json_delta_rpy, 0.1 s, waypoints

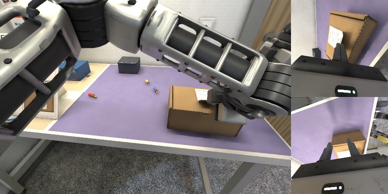R 584 -183 138, 0 22 -98, -98 -17 -4, 47. L 492 -66 115, 76 11 -64, -63 -9 -77, 0. Base. Head 18 34. Camera 124 28 347, 78 26 -56, 31 -95 0

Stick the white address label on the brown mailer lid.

{"right": {"position": {"x": -0.8, "y": -0.3, "z": 0.4}, "rotation": {"roll": 0.3, "pitch": 0.1, "yaw": -0.1}}, "left": {"position": {"x": -0.9, "y": -0.9, "z": 1.0}, "rotation": {"roll": -0.1, "pitch": 0.1, "yaw": 0.0}, "grip": 0.13}, "base": {"forward": 0.7, "left": -0.1, "turn_left": 0.0}, "head": {"pan": -1.1, "tilt": -0.1}}
